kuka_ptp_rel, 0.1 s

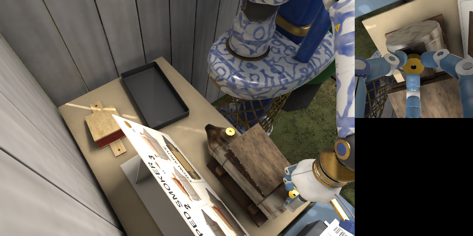R joints -60 41 0 82 0 57 105, 329 470 157, 0 0 -100, 71 -71 0, 19, tips 0 -18 146, 15 9 145, -16 8 146. Torso joints 545. Base. Camera 642 451 719, -29 -47 -83, -85 53 -1

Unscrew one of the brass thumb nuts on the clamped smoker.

PTP_REL {A1 1.74, A2 -0.02, A3 2.72, A4 0.24, A5 -2.21, A6 -0.16, A7 -11.00}
GRIP(4.0)
